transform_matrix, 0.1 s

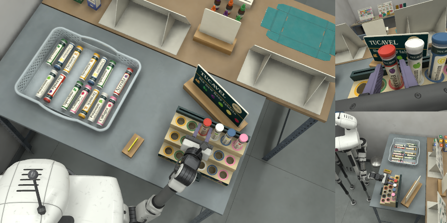R 495 -513 1080, 88 -39 -28, -41 -91 0, 35. Base. Camera 7 -262 2494, 37 -7 -93, -1 -100 7
matrix: 0.258 -0.409 0.875 0.495 -0.113 -0.912 -0.393 -0.513 0.959 0.003 -0.282 1.080; gripper: 0.035
base: 0.000 0.000 0.000

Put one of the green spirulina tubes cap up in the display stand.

matrix: 0.299 -0.417 0.858 0.480 -0.155 -0.909 -0.387 -0.484 0.941 -0.017 -0.337 1.089
